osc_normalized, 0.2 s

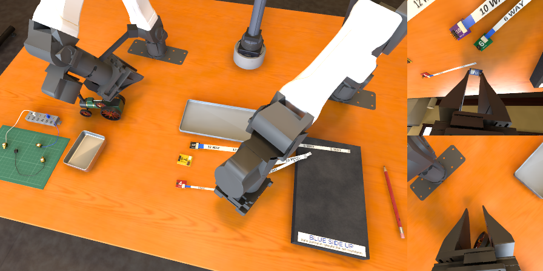R 232 -278 79, -41 27 -87, 52 86 2, 31. L 453 87 33, 30 -13 -95, 39 92 0, 25. Camera 651 56 620, -46 -15 -87, -30 95 -1

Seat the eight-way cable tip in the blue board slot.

[0.000, 0.000, 0.000, 0.000, 0.000, 0.000, 0.17, -0.156, -0.257, 0.032, -0.015, -0.015, -0.435, 0.46]
